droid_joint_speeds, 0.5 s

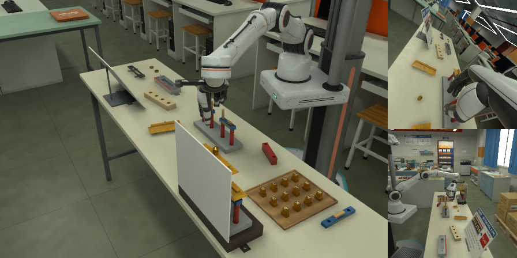R joints -46 55 47 -80 143 85, 558 373 147, -3 -6 -100, -12 -99 7, 31, tips 21 40 176, 34 93 178, 9 93 178, -14 57 94, -30 55 84. Torso joints 476. Base. Camera 788 1483 781, -14 -84 -52, -98 18 -2

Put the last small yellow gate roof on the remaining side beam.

[-0.16, 0.10, 0.00, 0.15, -0.60, -0.02, 0.77, 0.000, 0.000, 0.000, 0.000, 0.000, 0.000, 0.000, 0.000, 0.000, 0.000, 0.000, 0.000, 0.000, 0.000, 0.000, 0.000, 0.000, 0.000, 0.000]
